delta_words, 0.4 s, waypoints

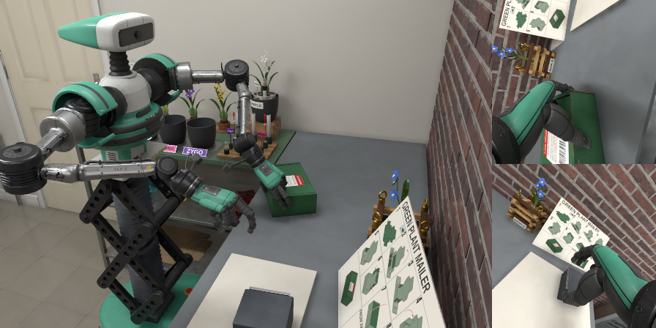R -46 592 823, 31 95 -11, 89 -32 -32, 68, tips 15 5 124, 24 88 126, 6 88 125, -10 40 66, -21 39 59. L 76 745 1209, 28 93 25, -56 -5 82, 96, tips 16 12 123, 24 -106 124, 7 -107 125, -10 -41 66, -21 -39 60. Base. Camera 1650, -2 45 89, 100 4 0

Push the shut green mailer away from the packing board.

R right 0 open 1t500500500i500500500m500500500r500500500l500500500 L right 34 away 71 tipaway 0 close 1t499499500m499502501r500500500l500500500 B500500500
